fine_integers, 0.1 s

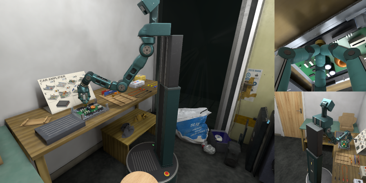R 582 -104 907, 1 0 -100, -92 40 -1, 0, tips 0 -9 150, 7 4 149, -7 4 149. Base. Camera 389 1072 1422, -20 -91 -35, -98 22 0
58209,-10376,90700,-17180,26255,-55,0,0,-867,14987,680,393,14925,-702,405,14917,0,0,0

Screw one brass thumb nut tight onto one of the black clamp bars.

58185,-10314,90630,-17102,26311,-45,634,0,-1190,15145,944,551,15135,-968,564,15129,-29,0,-4
